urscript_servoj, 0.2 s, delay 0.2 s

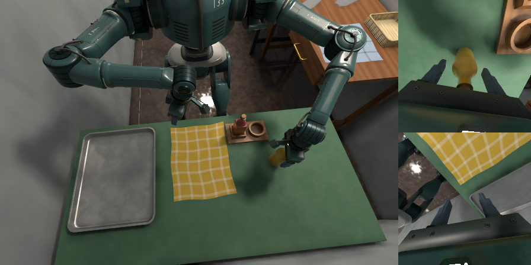R joints 99 29 -98 114 -81 96 15, 360 -113 214, -9 -22 -97, 93 -36 0, 64. L joints 85 46 -104 81 -91 73 -70, 523 291 89, 0 0 -100, -97 26 0, 84. Torso joints 414. Base. Camera 714 -54 796, -42 2 -91, 11 99 -2
servoj([1.7255, 0.5033, -1.7178, 1.9861, -1.4082, 1.6826, 0.2690]) # right
rq_move(107) # right
servoj([1.4900, 0.8074, -1.8090, 1.4156, -1.5860, 1.2665, -1.2147]) # left
rq_move(60) # left
set_torso([0.414])
set_base([0.000, 0.000, 0.0000])

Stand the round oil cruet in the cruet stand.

servoj([1.4874, 0.8090, -1.8052, 1.4104, -1.5775, 1.2659, -1.2239]) # left
rq_move(153) # left
set_base([0.000, 0.000, 0.0001])
